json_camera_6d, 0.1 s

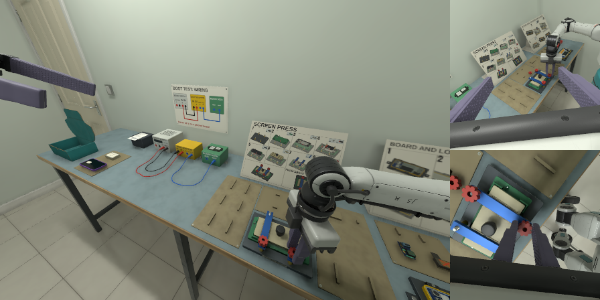R 190 276 408, 0 88 48, 0 48 -88, 28. L -268 -99 253, 89 22 39, 27 43 -86, 128. Base. Camera 505, 0 -88 -48
{"right": {"position": [0.190, 0.276, 0.408], "rotation": [1.000, -0.004, 0.002, 0.004, 0.482, -0.876], "gripper": 0.028}, "left": {"position": [-0.268, -0.099, 0.253], "rotation": [0.362, -0.874, -0.324, 0.269, 0.431, -0.861], "gripper": 0.128}, "base": [0.000, 0.000, 0.000]}

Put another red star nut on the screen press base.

{"right": {"position": [0.190, 0.277, 0.407], "rotation": [1.000, -0.003, 0.001, 0.003, 0.480, -0.877], "gripper": 0.041}, "left": {"position": [-0.268, -0.099, 0.253], "rotation": [0.362, -0.874, -0.324, 0.269, 0.431, -0.861], "gripper": 0.128}, "base": [0.000, 0.000, 0.000]}
